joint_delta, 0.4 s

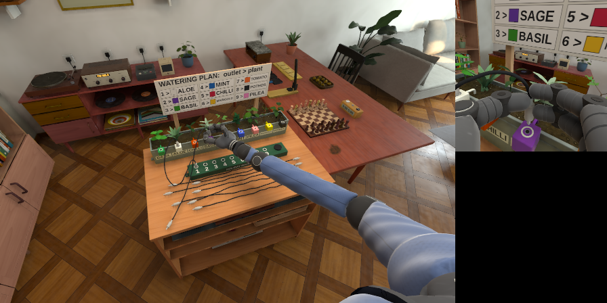R joints 34 31 -57 82 5 -2 132, 994 -37 183, 81 58 -11, 59 -81 5, 0, tips 0 -13 158, 15 7 160, -15 13 160. Torso joints 905. Base. Camera 137 -18 921, 68 -10 -73, -14 -99 0

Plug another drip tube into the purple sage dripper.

R495500501499502504497500t500503498i500497498m500497498
